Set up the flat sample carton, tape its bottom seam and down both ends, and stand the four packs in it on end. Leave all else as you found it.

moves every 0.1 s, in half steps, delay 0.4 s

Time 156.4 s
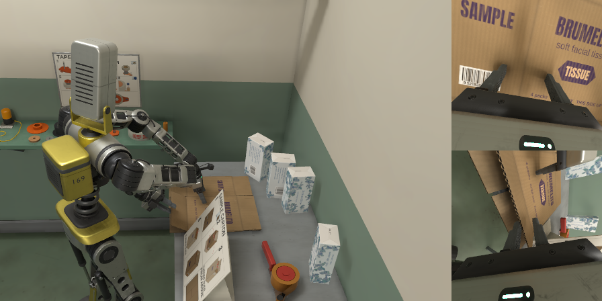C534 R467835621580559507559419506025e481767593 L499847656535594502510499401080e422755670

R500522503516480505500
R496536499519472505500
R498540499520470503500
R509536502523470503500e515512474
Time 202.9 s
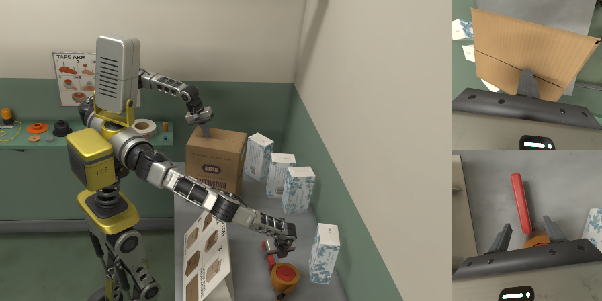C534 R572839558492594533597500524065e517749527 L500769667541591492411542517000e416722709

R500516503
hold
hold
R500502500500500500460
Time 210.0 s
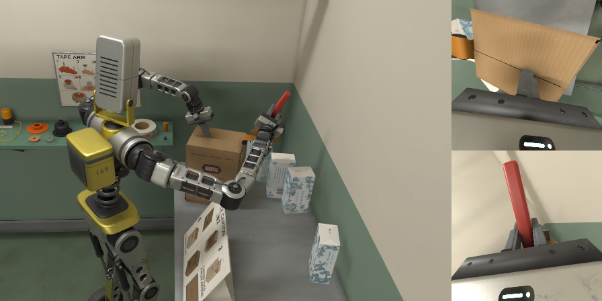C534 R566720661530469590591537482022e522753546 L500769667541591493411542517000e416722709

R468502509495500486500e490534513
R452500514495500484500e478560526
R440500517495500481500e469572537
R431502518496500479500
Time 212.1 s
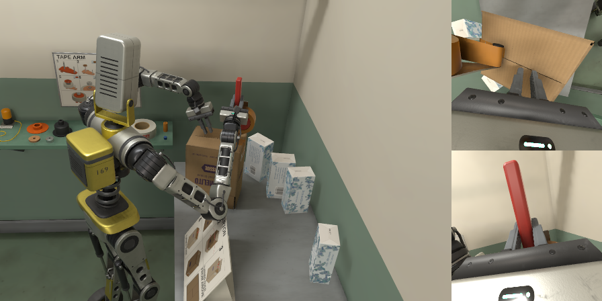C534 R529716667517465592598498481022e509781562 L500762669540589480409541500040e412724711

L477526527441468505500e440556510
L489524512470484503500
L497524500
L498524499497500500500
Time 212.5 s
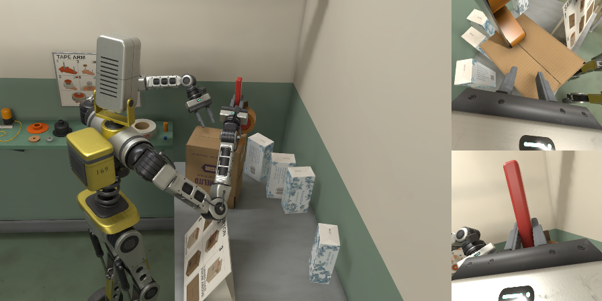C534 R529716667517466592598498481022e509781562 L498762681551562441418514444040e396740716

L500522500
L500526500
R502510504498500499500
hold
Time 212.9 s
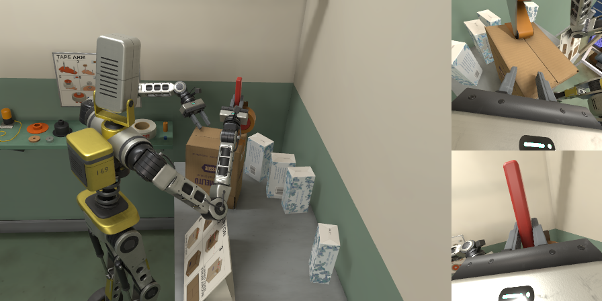C534 R529716667517465592598498481022e509781562 L495767684557550435425500434040e392746716

L500526500
hold
R500512507
R483512510497500498500
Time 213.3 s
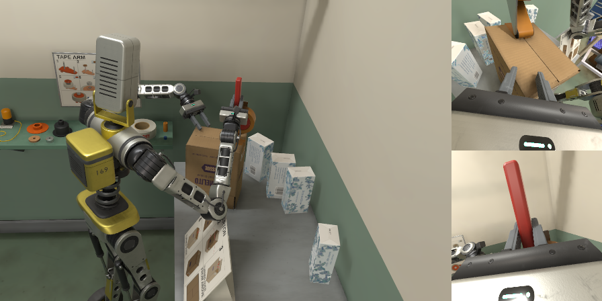C534 R529716667517465592598498481022e509781562 L495767684558548434425501434040e392747716

R462512514495500494500
R437512520494500491500
R419512524496500489500
R409512527497500488500
R404514527495498486500
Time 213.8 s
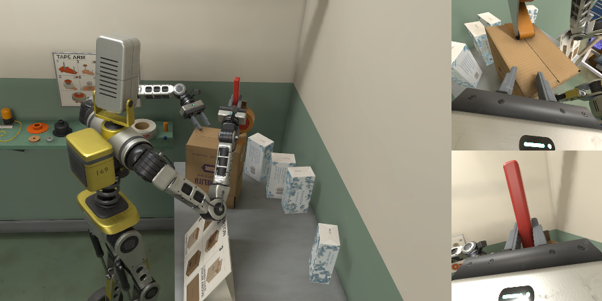C534 R525716668516466592598495481022e507783564 L495767684558548434425501434040e392747716

R404516527494498488500
R404516527496500489500
R407516527496500489500
R411518525496498489500
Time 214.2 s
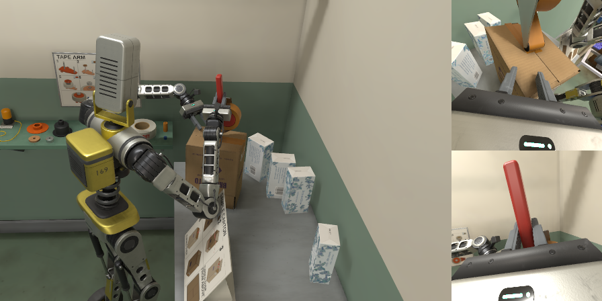C534 R506715671513466593597484481022e499789573 L495767684558548434425501434040e392747716

R419518524494498488500
R425520523494498488500
R434522520494498488500
R444522518494500485500
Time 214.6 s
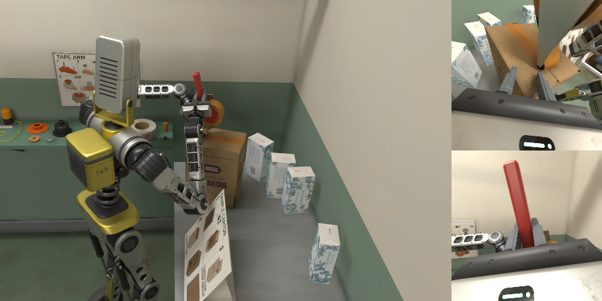C534 R485716675509466594594473481022e489793583 L495767684558548434425501434040e392747716

R447516517493500482500
R444510518493498477500
R437514517493498472500
R432520516494500468500
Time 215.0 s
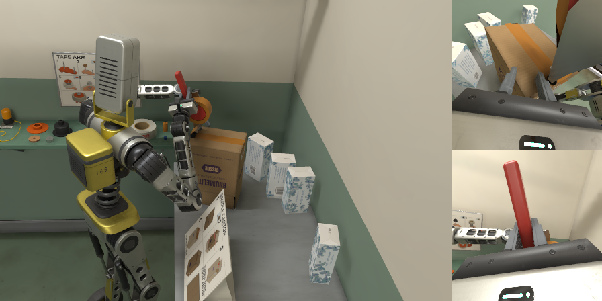C534 R471717678505468595589459482022e485794588 L495767684558548434425501434040e392747716

R432528516493500467500
R435534516493500467500
R439544514493498467500
R445550513493498467500
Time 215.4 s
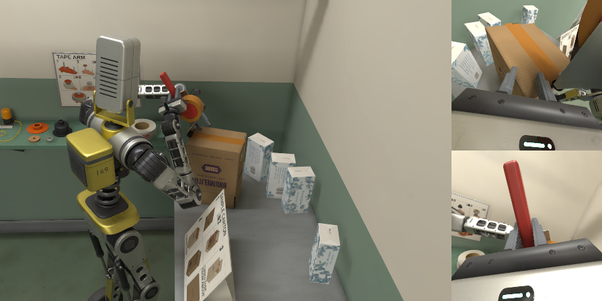C534 R457721681499472596580441484022e484792591 L496767684558547434425501434040e392747716

R450554513494500465500
R453558512494500465500
R459562511493500467500
R466564509493500467500
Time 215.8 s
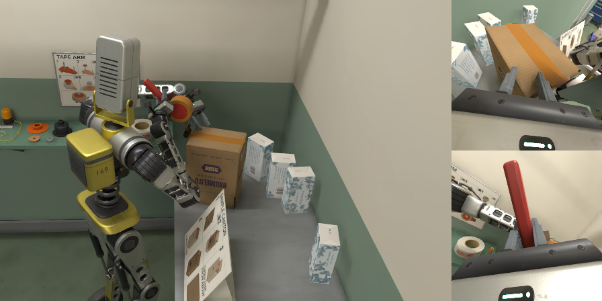C534 R444730684492478597563423488022e483792592 L496767684558548434425501434040e392747716

R475566506493500467500
R486562505493500467500
R502550501493498472500
R513534500496498479500
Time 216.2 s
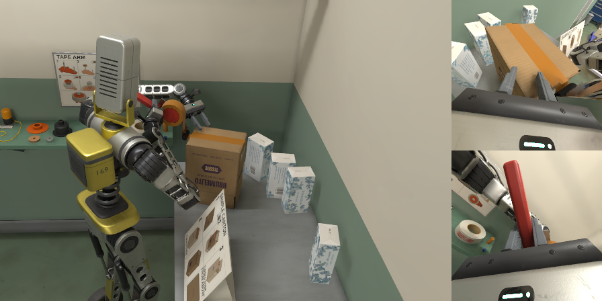C534 R434743686488485598542410491022e483793591 L495767684558548434425501434040e392747716

R513518500497500488500
hold
hold
hold
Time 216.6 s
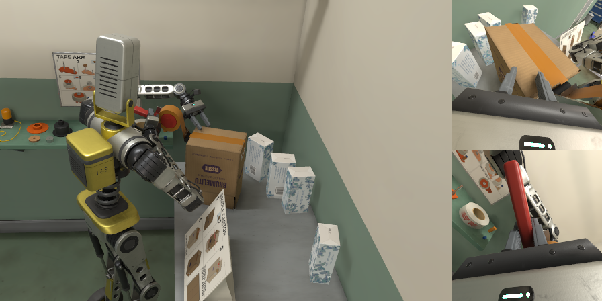C534 R433753686485491598525403495022e487793587 L495767684558547434425501434040e392747716

R512506501
R514512501
R514524501
R512532501
R512536501
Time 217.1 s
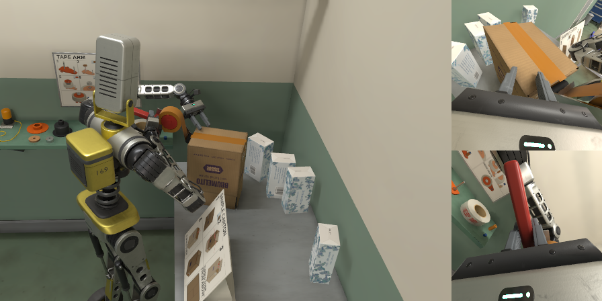C534 R434755686485492599523403495022e488793586 L495767684558547434425501434040e392747716

R512536501
R512532501498502496500
R513522500498502499500
R520486500502502511500
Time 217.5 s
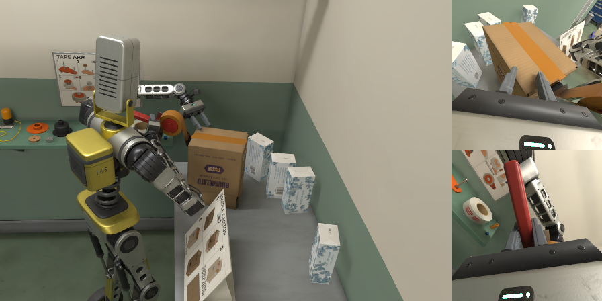C534 R434761685485491598524403495022e487795582 L495767684558547434425501434040e392747716

R528452499505502526500
R535434497506502532500
R538434493507500533500
R542438494507500533500
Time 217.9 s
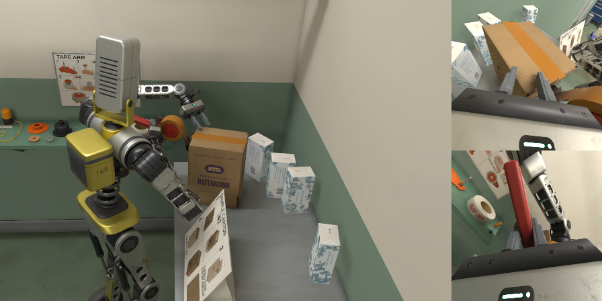C534 R436764685485490598529404495022e485797579 L495767684558547434425501434040e392747716

R545442494506502535500
R548444493508502536500
R549448492509500534500
R550454490509500534500
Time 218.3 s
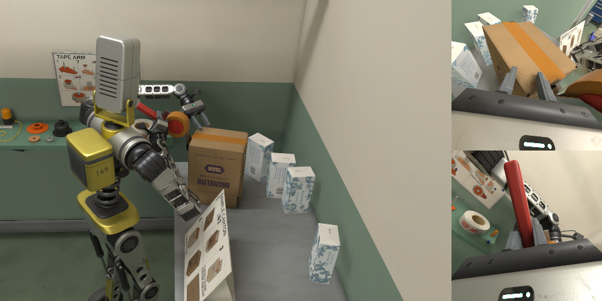C534 R443750684489482598553416491022e484797579 L496767684558547434425501434040e392747716

R550460490507500533500
R550466493507500530500
R550472493505500526500
R545480494503500522500
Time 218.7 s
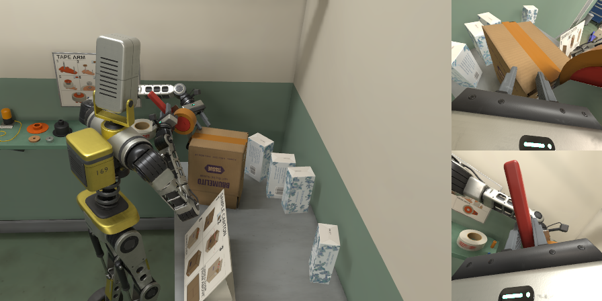C534 R454739682496475597574434486022e482798579 L496767684558547434425501434040e392747716

R539486495504502515500
R524494498501502506500
hold
R506502502
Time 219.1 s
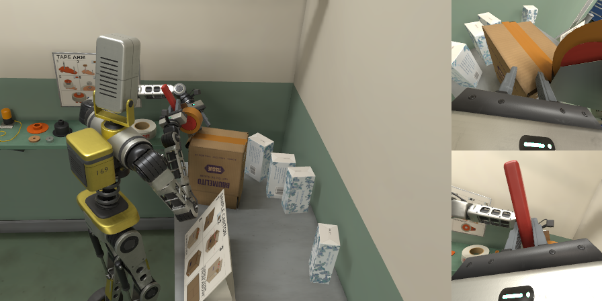C534 R464733680502470595587454484022e481799579 L495767684558547434425501434040e392747716

hold
R502500501
R486494499499498492500
R467484497497496490500
R447466497498492489500
R438450498498492486500
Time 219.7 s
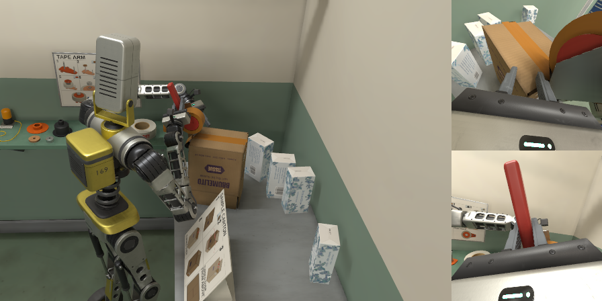C534 R466732680503469595590459484022e480799578 L495767684558547434425501434040e392747716

R443434502498496483500
R454426508498498483500
R466436509498498486500
R478454506498500489500
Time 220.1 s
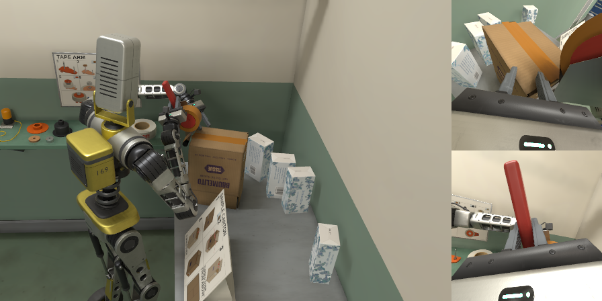C534 R458726679498470595588453487022e482796586 L496767684558547434425501434040e392747716

R490476503
R499492502500500497500
hold
hold
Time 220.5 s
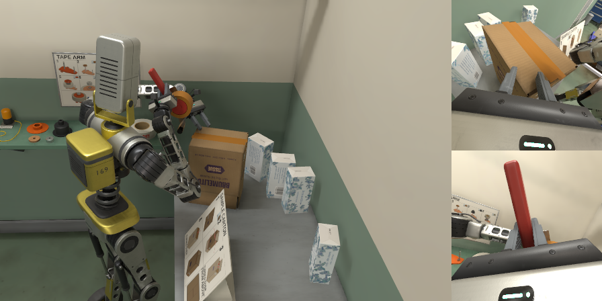C534 R448713679494472596583445489022e484786601 L495767684558547434425501434040e392747716

hold
hold
R502500504
hold
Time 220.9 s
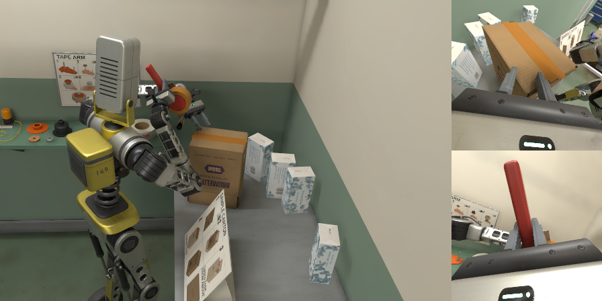C534 R447711679493472596582443489022e484785602 L496767684558547434425501434040e392747716

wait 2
Re526484499
Re555464497
R503500502500500497500e569448495
Re569440495
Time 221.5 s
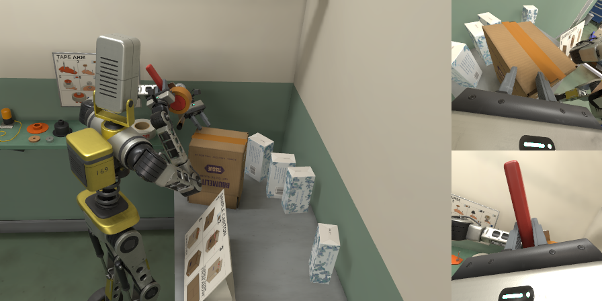C534 R447711679494472596582443489022e484785602 L496767684558547434425501434040e392747716

Re568432494
Re562428494
Re555426494
Re549422492
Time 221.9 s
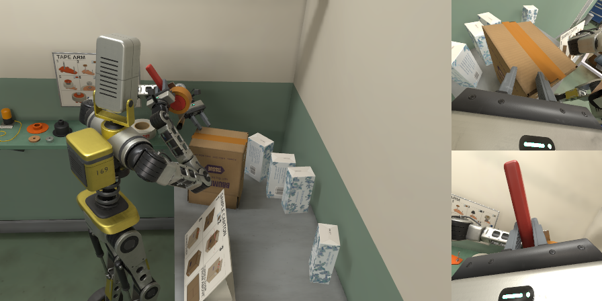C534 R447711679494472596582443489022e496776601 L496767684558547434425501434040e392747716

Re544416491
Re536418492
Re521442496
hold
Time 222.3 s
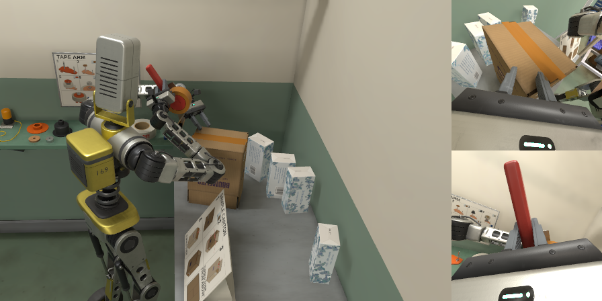C534 R447711680493472596582443489022e508761600 L496767684558547434425501434040e392747716

hold
hold
R523498500493498500500
R548498496484494501500e537466448
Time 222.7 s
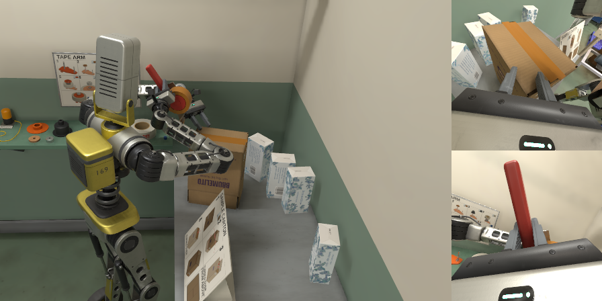C534 R447711680493472596582443489022e513750598 L496767684558547434425501434040e392747716

R584500488473490502500e557438402
R609504479465488503500e560420365
R610506471465488503500e544414355
R600510468466488502500
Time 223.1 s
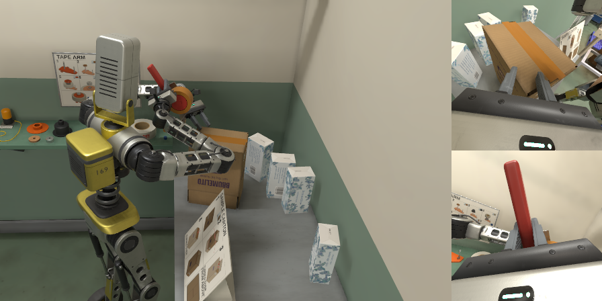C534 R452711679492478597582443494022e517747593 L495767684559547434425501434040e392747716

R590516468468490503500
R575518467473494502500
R564520468478496503500e482434421
R560520470479498501500e484460438
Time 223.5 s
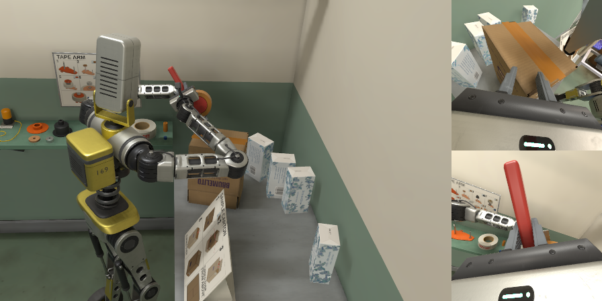C534 R474712674483502598583447516022e526730564 L496767684558548434425501434040e392747716

R567524465477498500500e491502453
R581544446469498501500e494536448
R594560429465496503500e490542440
R596570417465496503500
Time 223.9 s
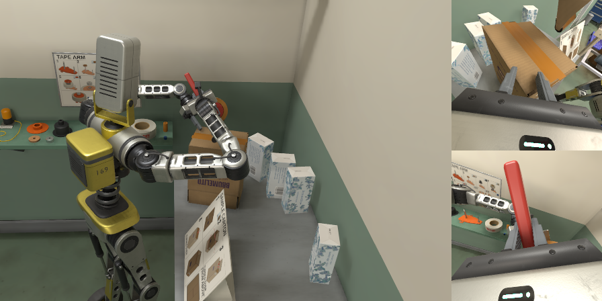C534 R489716666479519596584454527022e524718546 L495767684558547434425501434040e392747716

R588578414464498501500
R582586412466502499500
R579590409467504500500
R574596408469506501500
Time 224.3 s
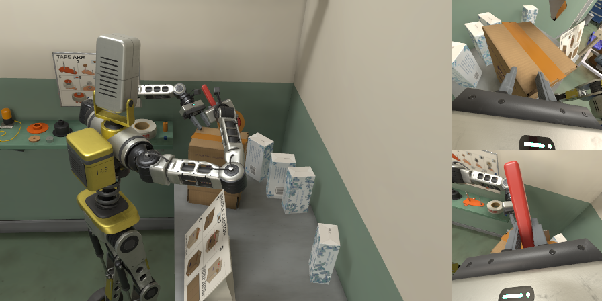C534 R509728652477540589585464538022e522725534 L496767684558548434425501434040e392747716

R570598410470506500500
R566602410470508500500
R562604409473510499500
R559606409474510501500
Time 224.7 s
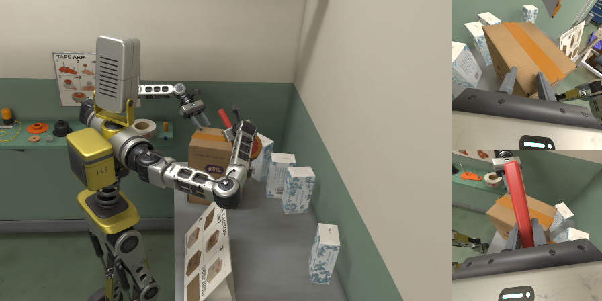C534 R526746632479558578587474542022e517731522 L496767684558547434425501434040e392747716

R558606411474508501500
R555606414476510499500
R552608414476510499500
R550608415477510500500
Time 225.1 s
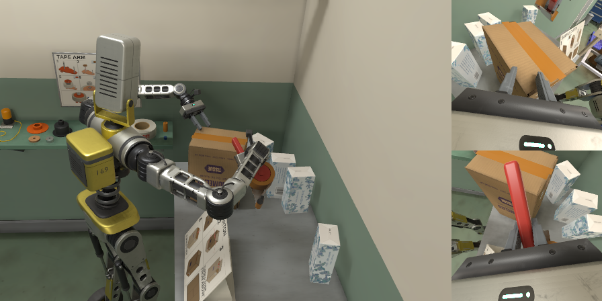C534 R539768612483572568590483541022e511733514 L496767684558548434425501434040e392747716

R550610415477512500500
R548612416478512499500e507506510 Le503504500
R547612418478512499500
R549610422478512499500
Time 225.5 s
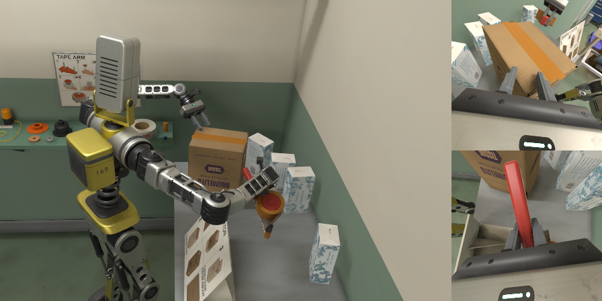C534 R551792594486582556592490537022e509736512 L496767684558548434425501434040e392747716

R545614421477512500500
R543610427480510500500
R538600436481508498500
R526572459486506499500
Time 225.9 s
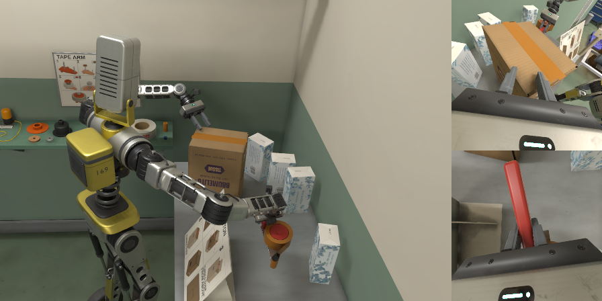C534 R561817576490589545595496530022e512738515 L496767684558548434425501434040e392747716

R513548482491504498500
R508548489494504498500
R508554489
R508544493496502499500
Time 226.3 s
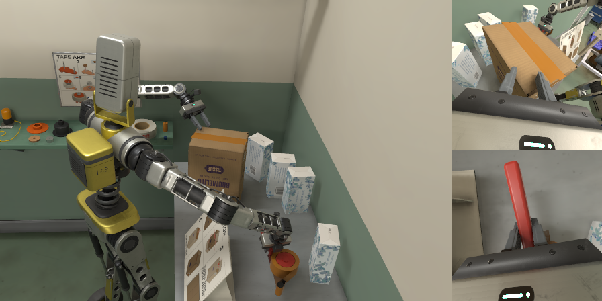C534 R569837562492593536597499525022e516747524 L496767684558548434425501434040e392747716

R505528496494500501538
R503512500
hold
hold
